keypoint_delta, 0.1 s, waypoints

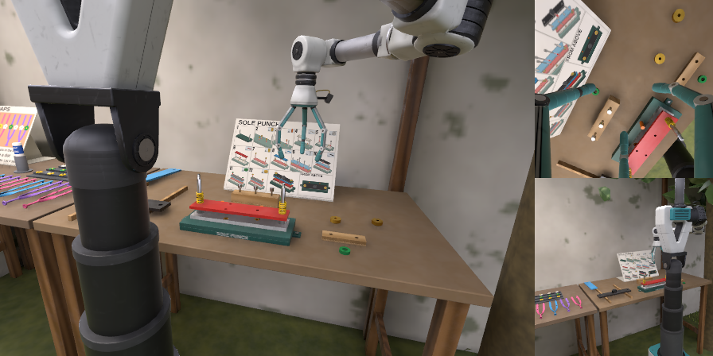R 108 164 810, 0 100 0, -22 0 -98, 106, tips 0 -59 199, 52 30 200, -51 30 200. Base. Camera 351, 1 29 96, 100 -4 0

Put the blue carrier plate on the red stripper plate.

R500500500498500504498499495t500500500i500500500m500500500 B456523589
